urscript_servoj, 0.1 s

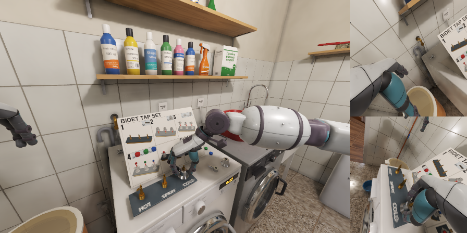R joints 131 75 -91 126 100 -56 -11, 602 -239 64, 0 0 -100, 51 86 0, 33, tips 21 31 153, 29 84 155, 6 84 154. L joints 133 60 -65 125 -102 97 -119, 642 222 262, 0 0 -100, -100 0 0, 119, tips 22 14 152, 30 -130 154, 6 -130 154. Torso joints 293. Base. Head -25 18. Camera 259 -40 436, 86 -40 -31, -42 -91 0
servoj([2.2878, 1.3128, -1.5898, 2.1915, 1.7432, -0.9816, -0.1915]) # right
rq_move(184) # right
set_thumb([0.021, 0.031, 0.153]) # right
set_index([0.029, 0.084, 0.155]) # right
set_middle([0.006, 0.084, 0.154]) # right
servoj([2.3197, 1.0479, -1.1321, 2.1773, -1.7877, 1.6966, -2.0810]) # left
rq_move(0) # left
set_thumb([0.022, 0.014, 0.152]) # left
set_index([0.030, -0.130, 0.154]) # left
set_middle([0.006, -0.130, 0.154]) # left
set_torso([0.293])
set_base([0.000, 0.000, 0.0000])
set_head([-0.4369, 0.3203])

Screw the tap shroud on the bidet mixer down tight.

servoj([2.2522, 1.2577, -1.5558, 2.0813, 1.9956, -1.0901, -0.6443]) # right
rq_move(185) # right
set_thumb([0.020, 0.031, 0.153]) # right
set_index([0.029, 0.084, 0.154]) # right
set_base([0.000, 0.000, 0.0001])
